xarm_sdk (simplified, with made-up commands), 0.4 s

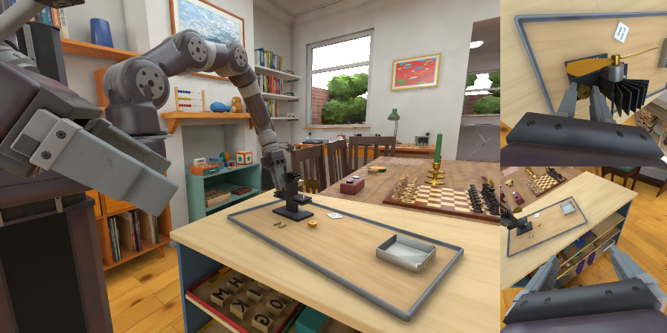R 371 53 277, 36 70 -62, 88 -47 -3, 94. L 124 642 99, 37 -8 -93, 79 -49 36, 27. Base. Camera 586 -56 326, -65 74 -18, 76 65 -3
right.set_servo_cartesian([370.9, 52.5, 277.4, -177.2, -52.0, 59.6])
right.set_gripper_position(850)
left.set_servo_cartesian([124.1, 642.1, 99.0, 158.8, -6.7, 60.8])
left.set_gripper_position(242)
base.move(0.0, 0.0, 0.0)

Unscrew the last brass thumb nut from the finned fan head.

right.set_servo_cartesian([370.9, 52.6, 277.3, -177.1, -52.0, 59.5])
left.set_servo_cartesian([124.6, 642.1, 98.9, 157.7, 0.2, 77.4])
left.set_gripper_position(332)
base.move(0.0, -0.2, 0.0)
